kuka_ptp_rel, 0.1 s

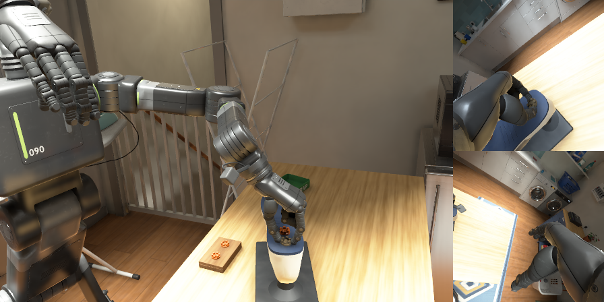R joints 116 37 -72 96 -97 103 -123, 441 -153 1359, 0 0 -100, 100 0 0, 96, tips 15 -12 123, 21 106 124, 4 106 125, -13 107 122, -28 104 102. L joints 80 32 -85 83 47 -77 74, 590 181 1018, 0 -1 -100, -94 -33 1, 7, tips 16 -32 124, 15 -63 125, 7 -45 63, -10 -42 56, -22 -42 51. Torso joints 381. Base. Camera 949 -421 1480, -60 72 -35, 78 62 -6

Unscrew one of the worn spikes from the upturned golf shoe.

L: PTP_REL {A1 -0.35, A2 -3.90, A3 1.10, A4 -4.87, A5 -0.49, A6 -6.64, A7 8.22}
L: GRIP(0.0)
